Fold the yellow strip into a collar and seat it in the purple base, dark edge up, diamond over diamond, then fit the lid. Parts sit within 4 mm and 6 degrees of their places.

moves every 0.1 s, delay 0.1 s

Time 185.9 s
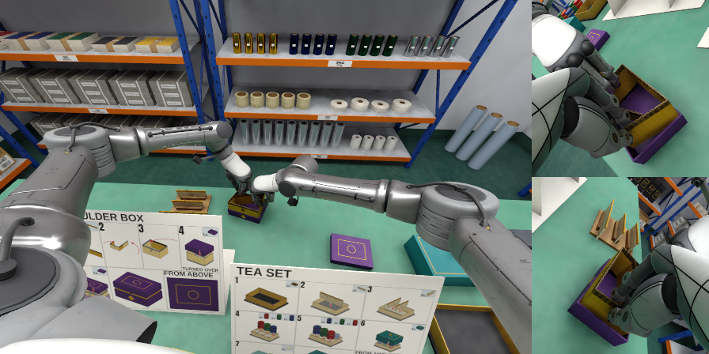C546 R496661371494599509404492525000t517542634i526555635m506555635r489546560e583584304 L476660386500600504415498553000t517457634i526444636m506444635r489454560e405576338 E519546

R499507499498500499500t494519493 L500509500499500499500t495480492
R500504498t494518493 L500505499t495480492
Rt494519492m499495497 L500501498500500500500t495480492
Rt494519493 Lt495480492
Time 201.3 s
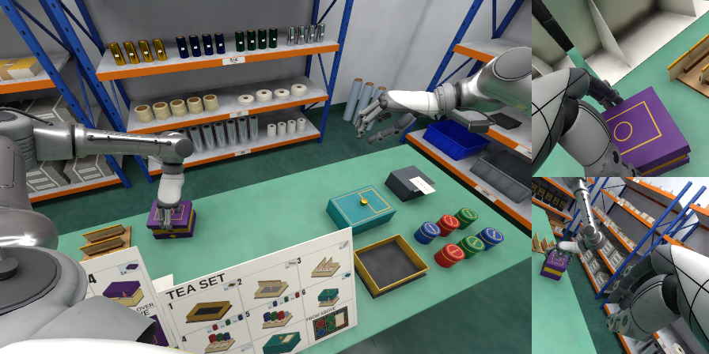C546 R563582363460591514414458530013t516536634i526565635m507565636r489544571e638556271 L420655358483598504490495599090t510501634i526395636m507394635r489454560e382559326 E519546

L498504500496500496500t497480500e506504505
L499506500496500496500t497480500
L500506500497500497500t497480501
L500507499t497480501
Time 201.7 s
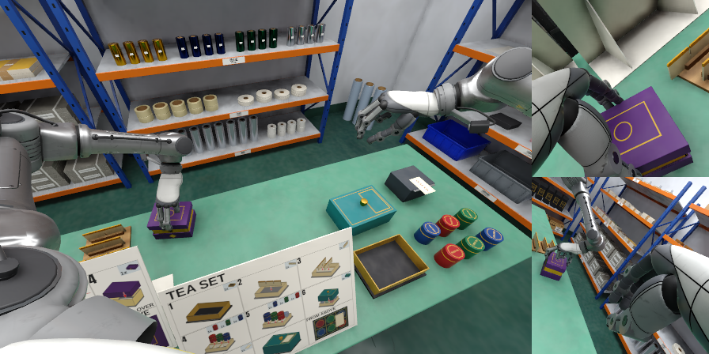C546 R563582363460591514414458530013t516536634i526565635m507565636r489544571e638556271 L419658358489599497490502599090t510501634i526395636m507394635r489454560e383561327 E519546

L500506499500500499500t497480501
L500506499t497480500
L501504499t497480500
Lt497480500
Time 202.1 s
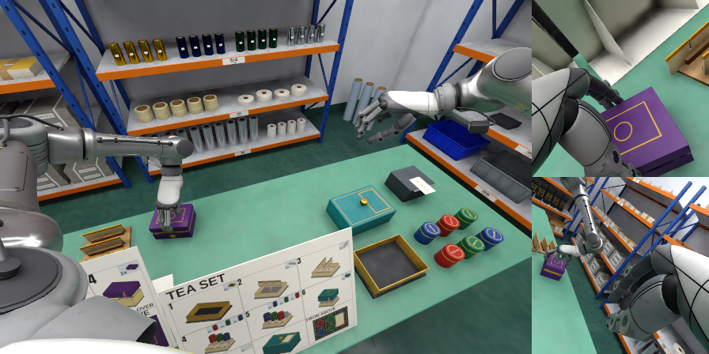C546 R563582363460591514414458530013t516536634i526565635m507565636r489544571e638556271 L419661358490599496490503599090t510501634i526395636m507394635r489454560e384563327 E519546

L501501498500500500500t497480501
L500501499t497479501
Lt497479501
Lt497479501
